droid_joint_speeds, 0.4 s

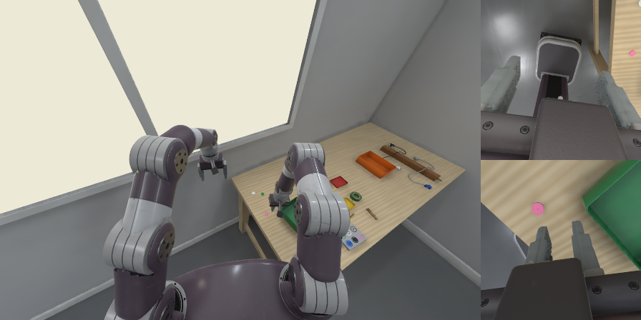R joints 11 43 30 96 -4 6 0, 429 -259 97, 8 -2 -100, -12 -99 1, 28. L joints -17 37 5 83 0 55 17, 510 50 323, 0 0 -100, 0 -100 0, 94. Torso joints 868. Base. Camera 24 -11 906, 70 -9 -71, -13 -99 0

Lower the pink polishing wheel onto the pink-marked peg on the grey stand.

[-0.20, 0.33, 0.01, -0.30, 0.03, -0.05, 0.09, 0.70, 0.00, 0.00, 0.00, 0.01, 0.00, 0.00, 0.00, 0.00, 0.000, 0.000, 0.000, 0.000]
